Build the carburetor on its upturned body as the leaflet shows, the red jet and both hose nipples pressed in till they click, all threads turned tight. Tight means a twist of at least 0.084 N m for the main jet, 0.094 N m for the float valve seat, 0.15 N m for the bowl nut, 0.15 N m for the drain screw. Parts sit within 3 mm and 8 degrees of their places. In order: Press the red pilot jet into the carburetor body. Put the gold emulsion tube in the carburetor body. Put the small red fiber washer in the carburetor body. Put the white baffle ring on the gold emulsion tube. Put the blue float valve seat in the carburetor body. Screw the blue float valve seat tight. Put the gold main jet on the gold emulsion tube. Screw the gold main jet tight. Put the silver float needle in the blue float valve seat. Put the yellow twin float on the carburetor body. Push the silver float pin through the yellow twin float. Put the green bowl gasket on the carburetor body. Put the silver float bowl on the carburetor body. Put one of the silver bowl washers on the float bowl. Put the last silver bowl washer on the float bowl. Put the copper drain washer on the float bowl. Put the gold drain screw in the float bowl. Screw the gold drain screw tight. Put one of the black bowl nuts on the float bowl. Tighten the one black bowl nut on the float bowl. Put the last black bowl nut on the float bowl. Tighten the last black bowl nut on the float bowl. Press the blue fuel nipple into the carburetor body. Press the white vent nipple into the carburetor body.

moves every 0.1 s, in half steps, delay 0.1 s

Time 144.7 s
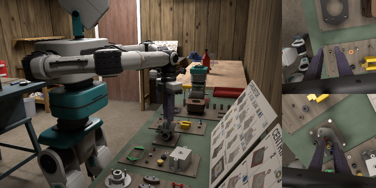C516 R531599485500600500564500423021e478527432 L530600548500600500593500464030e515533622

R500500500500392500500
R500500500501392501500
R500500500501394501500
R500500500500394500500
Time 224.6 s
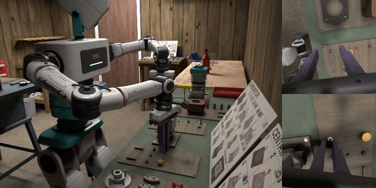C516 R524620457500600500434500425017e463553413 L530600548500600500593500464058e515526622

R504500501500538500500
R504500501500538500500
R504500501500538500500
R504500501499534499500
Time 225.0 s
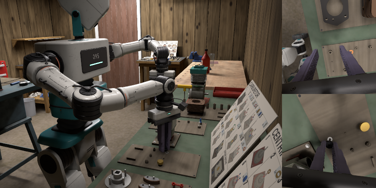C516 R524620458500600501415500447017e464554413 L530600548500600500593500464058e515526622

R503500500499520499500
hold
R501500499500502500500
hold
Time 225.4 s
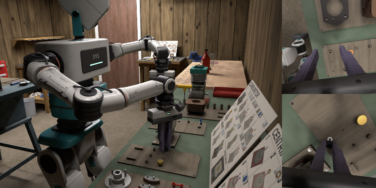C516 R525620458500600500409500458017e464555414 L530600548500600500593500464058e515526622

hold
hold
hold
R501500499500514500500
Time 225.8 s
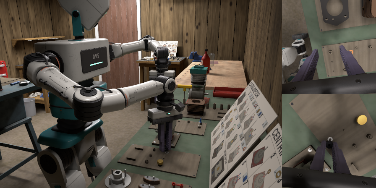C516 R525620458500600500409500458017e464555414 L530600548500600500593500464058e515526622

R503500500500530500500
R506500500499536501500
R506498500497538500500
R504498498499538499500
